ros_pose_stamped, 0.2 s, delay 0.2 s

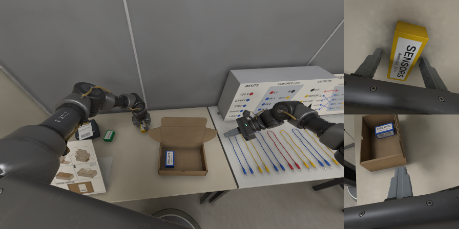R 568 -171 954, -17 75 -64, 97 22 0, 0. L 636 350 803, 27 16 -95, -50 87 0, 72. Base. Camera 127 18 1543, 65 16 -74, 23 -97 0
right_pose: {position: {x: 0.5676, y: -0.1712, z: 0.9540}, orientation: {x: -0.564, y: -0.708, z: -0.263, w: 0.333}}
right_gripper: {position: 0.0000}
left_pose: {position: {x: 0.6355, y: 0.3497, z: 0.8027}, orientation: {x: -0.254, y: 0.954, z: 0.041, w: 0.153}}
left_gripper: {position: 0.0717}
base: {forward: 0.0000, left: 0.0000, turn_left: 0.000}

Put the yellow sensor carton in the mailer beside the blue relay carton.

right_pose: {position: {x: 0.5675, y: -0.1709, z: 0.9541}, orientation: {x: -0.564, y: -0.708, z: -0.263, w: 0.333}}
left_pose: {position: {x: 0.6355, y: 0.3499, z: 0.8025}, orientation: {x: -0.254, y: 0.954, z: 0.041, w: 0.154}}
left_gripper: {position: 0.0437}
